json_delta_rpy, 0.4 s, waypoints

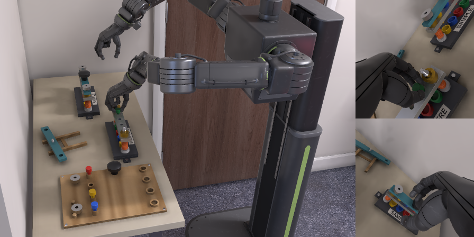R 493 -310 213, 0 0 -100, 100 1 0, 35, tips 13 16 105, 19 63 105, 5 63 105, -8 34 55, -18 33 50. L 490 -144 89, 0 0 -100, -94 34 0, 10, tips 13 -28 104, 21 -49 105, 6 -53 105, -9 -35 47, -18 -35 43. Base. Camera 666 1125 856, -25 -81 -53, -96 27 4

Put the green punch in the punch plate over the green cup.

{"right": {"position": {"x": 0.2, "y": 0.1, "z": 0.6}, "rotation": {"roll": -0.1, "pitch": -0.2, "yaw": 0.0}, "thumb": {"thumb_x": 0.1, "thumb_y": -0.3, "thumb_z": 0.0}, "index": {"index_x": 0.0, "index_y": 1.0, "index_z": 0.0}, "middle": {"middle_x": 0.0, "middle_y": 0.2, "middle_z": 0.0}, "little": {"little_x": -0.3, "little_y": 0.2, "little_z": 0.0}}, "left": {"position": {"x": -0.5, "y": -1.9, "z": -8.0}, "rotation": {"roll": -0.4, "pitch": -0.1, "yaw": 0.6}, "grip": 0.00, "thumb": {"thumb_x": 3.0, "thumb_y": -13.9, "thumb_z": -4.0}, "index": {"index_x": -2.3, "index_y": 6.9, "index_z": -2.5}, "middle": {"middle_x": -0.4, "middle_y": 6.5, "middle_z": -3.0}, "ring": {"ring_x": 0.8, "ring_y": 0.7, "ring_z": 0.7}, "little": {"little_x": 0.6, "little_y": 0.8, "little_z": 0.6}}, "base": {"forward": -0.1, "left": -0.3, "turn_left": 0.0}}
